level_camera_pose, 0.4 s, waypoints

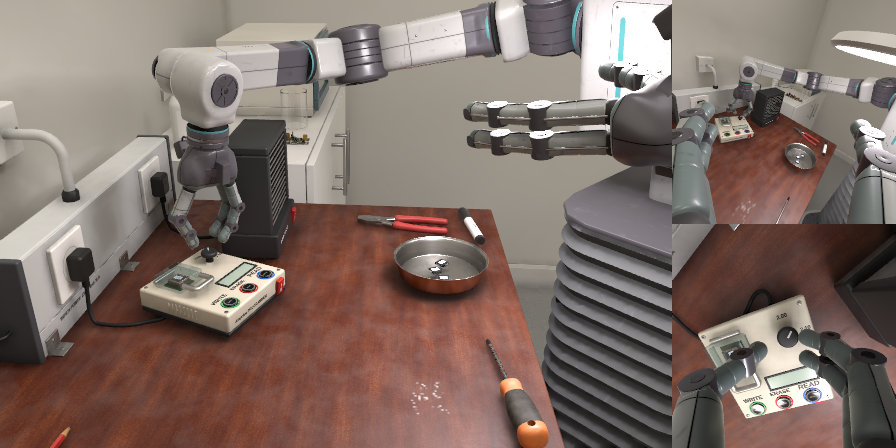R -202 417 867, -11 99 4, 69 5 72, 30, tips 0 -25 145, 12 22 146, -12 22 146. L 180 123 516, -47 7 88, 86 -20 48, 126, tips 0 75 145, 12 -74 147, -12 -74 147. Camera 508, 0 42 91, 100 1 0
R449604467489599504569505572030t500500500i500500500m500500500 L545531379453507588586480548126t500500500i500500500m500500500

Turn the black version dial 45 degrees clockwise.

R451593460454587517565519574036t500498501i500503500m500504501
